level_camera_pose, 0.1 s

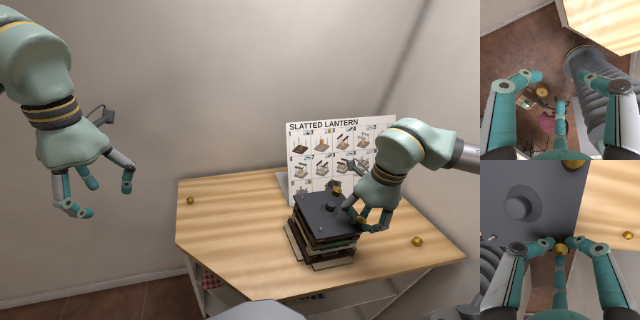R 312 454 334, 0 100 0, 98 0 -21, 18, tips 0 -17 146, 15 8 146, -15 9 146. L -257 288 271, 0 100 0, 93 0 36, 63, tips 0 40 147, 35 -20 147, -35 -20 147. Base. Camera 604, 0 61 79, 100 0 0
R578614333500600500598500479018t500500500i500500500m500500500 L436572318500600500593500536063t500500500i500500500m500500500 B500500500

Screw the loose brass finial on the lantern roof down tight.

R578613334500600500573500432004t500514493i482490489m518490489 L436572318500600500593500536064t500501500
